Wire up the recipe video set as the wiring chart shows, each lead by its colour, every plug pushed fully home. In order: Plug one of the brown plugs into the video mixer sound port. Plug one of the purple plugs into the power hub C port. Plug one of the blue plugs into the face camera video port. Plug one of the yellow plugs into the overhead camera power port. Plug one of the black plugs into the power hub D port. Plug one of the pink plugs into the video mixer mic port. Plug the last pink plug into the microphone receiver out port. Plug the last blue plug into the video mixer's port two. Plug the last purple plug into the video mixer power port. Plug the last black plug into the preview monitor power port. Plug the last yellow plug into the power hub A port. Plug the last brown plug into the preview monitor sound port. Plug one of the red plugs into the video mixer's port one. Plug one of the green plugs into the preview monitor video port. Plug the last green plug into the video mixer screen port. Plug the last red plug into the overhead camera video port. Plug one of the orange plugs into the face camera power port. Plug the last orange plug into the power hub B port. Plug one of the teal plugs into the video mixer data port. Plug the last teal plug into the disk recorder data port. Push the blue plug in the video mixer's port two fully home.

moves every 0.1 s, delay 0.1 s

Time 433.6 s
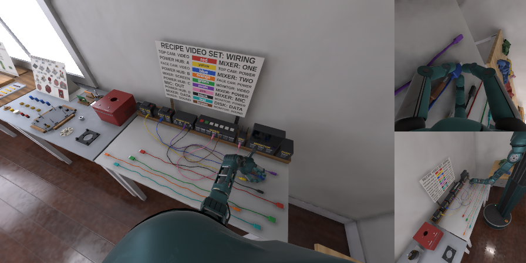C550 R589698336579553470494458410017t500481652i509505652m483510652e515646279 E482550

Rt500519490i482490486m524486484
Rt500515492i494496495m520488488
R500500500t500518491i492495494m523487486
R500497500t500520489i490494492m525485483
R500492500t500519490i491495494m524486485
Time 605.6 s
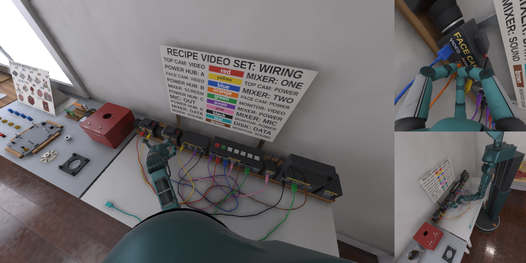C550 R466668366533547582589456489006t500485651i502501646m486508651e491653260 E482550

R495480487i505503502
R496479486t500497501i510506504m498501501
R505485485499505500500i511506505
R515493484499511501500t500496502i509505504m498501502
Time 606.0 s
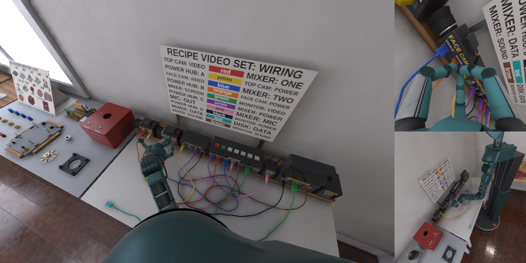C550 R464660360533547582589456489011t500484651i508505649m486508651e490653259 E482550

R523498481499516501500t500498501m498501501
R527499478499519501500
R528499477499520501500i502501501
R528501476499520501500
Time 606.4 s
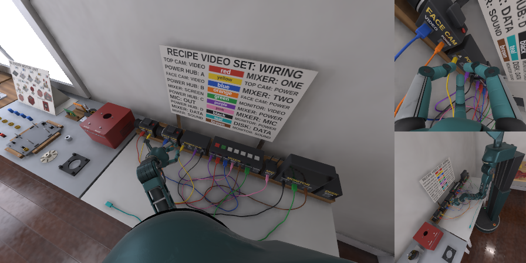C550 R475659351551549571585457469019t500482652i515508652m484509652e491654256 E482550

R527501477499520501500
R527502477499519500500
R527502477499519500500
R527502477499520500500
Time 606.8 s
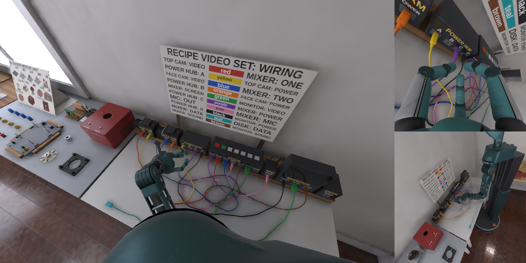C550 R488659341568551553573457447020t500482652i516509652m484509652e493655253 E482550

R527502477499520500500
R526503477499520500500
R526503477499520500500
R526503477499520500500
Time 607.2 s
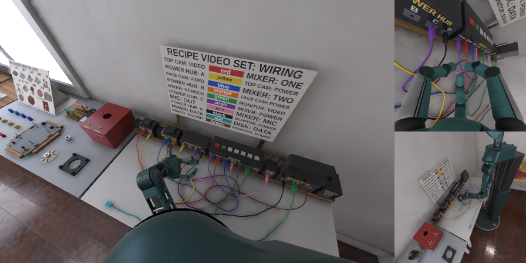C550 R500660330580552530555457428020t500482652i516509652m484509652e494655251 E482550

R525503477500519500500
R525503477500519500500
R525503477500520500500
R525503477500520500500
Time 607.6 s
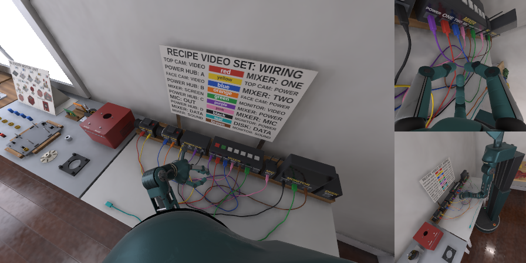C550 R511662320585552506532457415020t500482652i516509652m484509652e495655250 E482550

R524504477499519500500
R524504477499519499500
R522503479500518499500
R519502481500516500500
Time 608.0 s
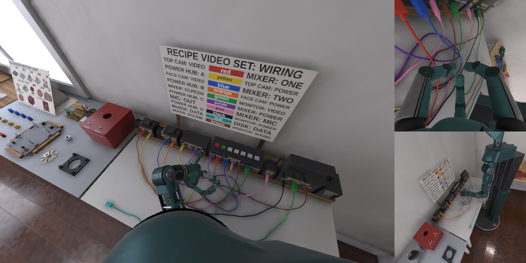C550 R521663309583552481506457410020t500482652i516509652m484509652e497655249 E482550

R515502485500512500500
R510501490500508499500
R505501495500504499500
R502500498500502500500
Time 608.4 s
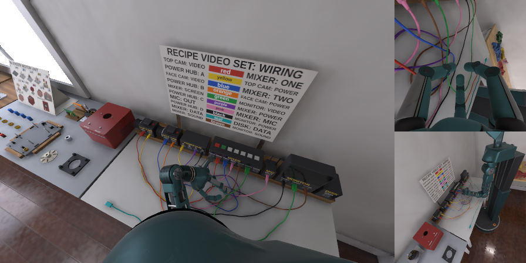C550 R527664303579552468492457410020t500482652i516509652m484509652e497655248 E482550

hold
hold
hold
R500500500 B497500500
B488500500
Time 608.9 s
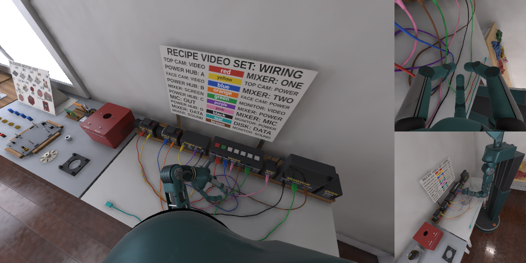C550 R527664302579552467491457410020t500482652i516509652m484509652e497655248 E482550

B475500500
B462500499
B451500499
B443500499
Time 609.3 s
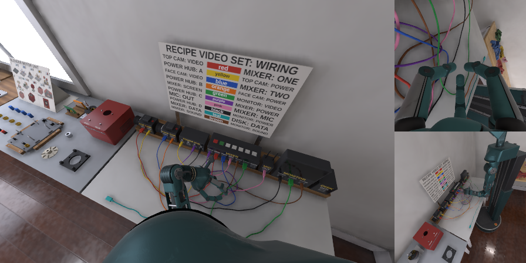C550 R528664302579551467491457410020t500482652i516509652m484509652e498655247 E482550

B438500499
B436500499
B438500499
B443500499
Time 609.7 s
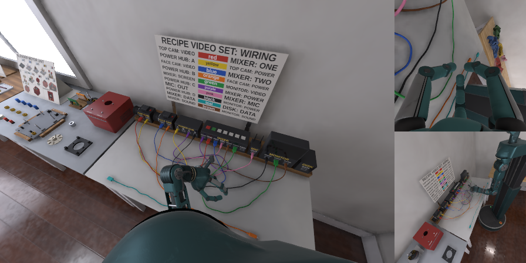C550 R527664302579552467491457410020t500482652i516509652m484509652e497655248 E482550

B450500499
B460500500
B472500500
B486500500
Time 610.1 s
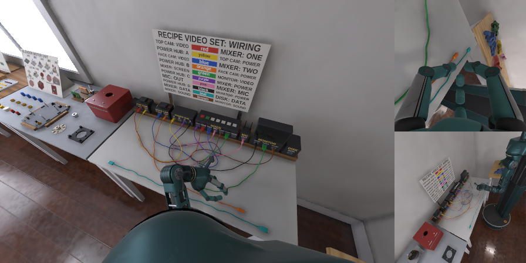C550 R527664303579552468491457410020t500482652i516509652m484509652e497655249 E482550

hold
hold
hold
hold
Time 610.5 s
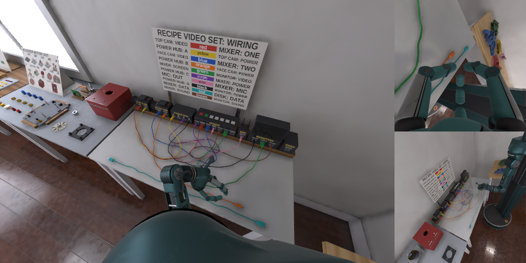C550 R527664302579552467491457410020t500482652i516509652m484509652e497655248 E482550

hold
R505509498
R509519500
R512526500
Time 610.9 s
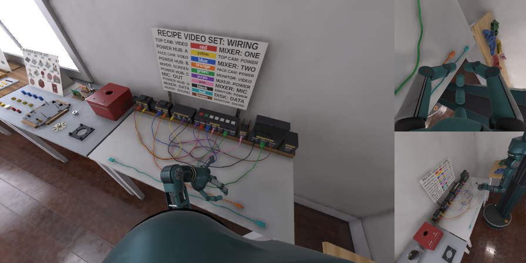C550 R528665303579552467491457410020t500482652i516509652m484509652e498655248 E482550

R513528499
R511522498
R507513498
R503506499
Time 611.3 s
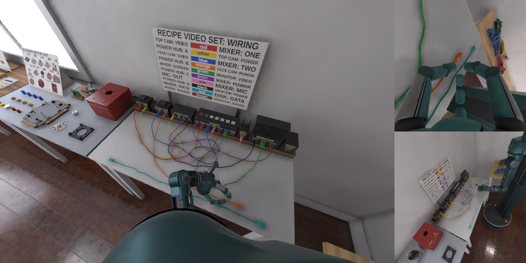C550 R533676302579551467491457410020t500482652i516509652m484509652e499655242 E482550

R501503500
hold
hold
hold
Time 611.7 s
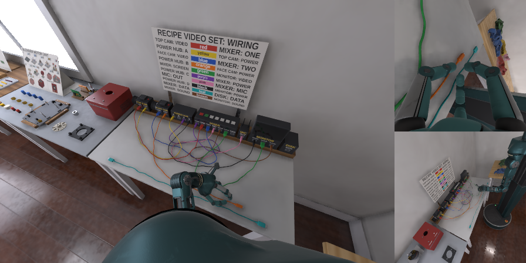C550 R534678302579552467491457410020t500482652i516509652m484509652e499655241 E482550

R511502496
R522504491500499500500
R526505489
R525505490500499500500
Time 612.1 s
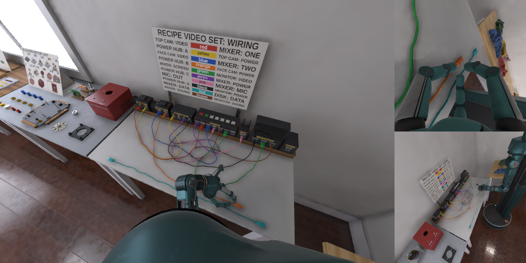C550 R540679299579552468492457410020t500482652i516509652m484509652e499655238 E482550

R518508493500499500500
R511510496
R505510498
R501507499
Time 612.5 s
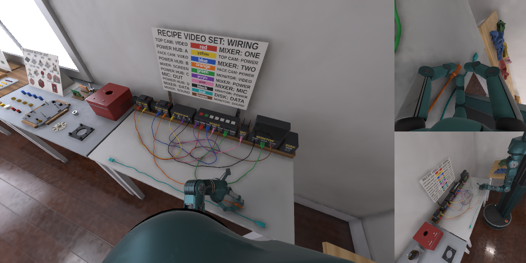C550 R547683297579552468492457410020t500482652i516509652m484509652e498655234 E482550

R500504500
R500504500
hold
Rt500502500i498499500m501500501
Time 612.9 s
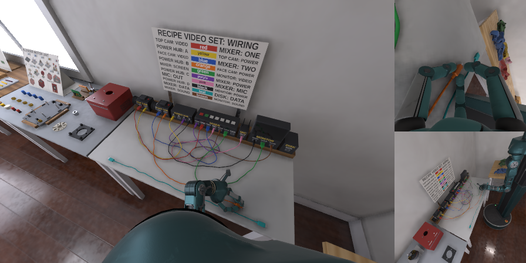C550 R547684297580552468492457410019t500482652i516509652m485509652e498655234 E482550

Rt500504500i496497500m503498501
hold
R501502501t500504500i495497500m504498500
Rt500504498i495497497m506497497
Rt500513494i484491491m517490490
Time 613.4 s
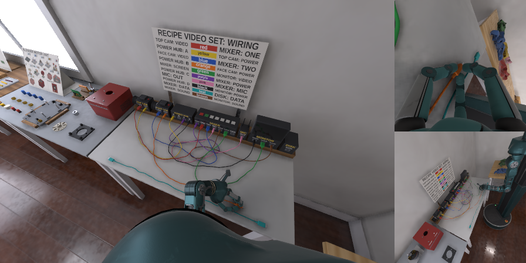C550 R547684297579552468493456410012t500485653i512507653m487508653e499655234 E482550

Rt500521488i476486482m527485481
Rt500523486i477487482m529483478
Ri483490486
hold
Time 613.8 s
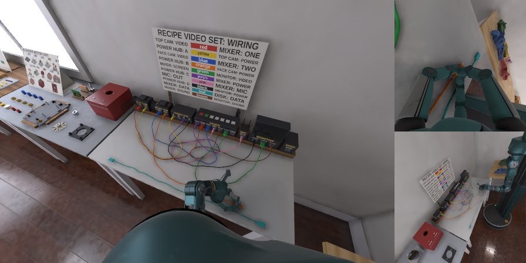C550 R547684297579552468492456410001t500487652i501500647m489507652e498655234 E482550

R501501501
R501497501t500522487
R501493501
R500488500
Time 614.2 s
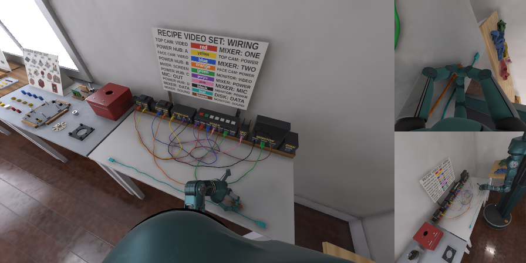C550 R547683297579552468493457410001t500487652i500500646m489507652e498654234 E482550

R499485500
R499489500
hold
hold
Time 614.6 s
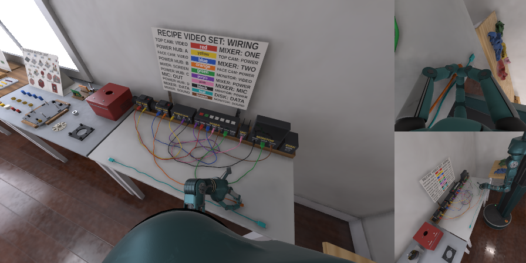C550 R547678297579552469493457410001t500487652i500500646m489507652e498655234 E482550

hold
R496493506500496499500
R490484513501492499500
R484478522501489499500
R480475529501486498500
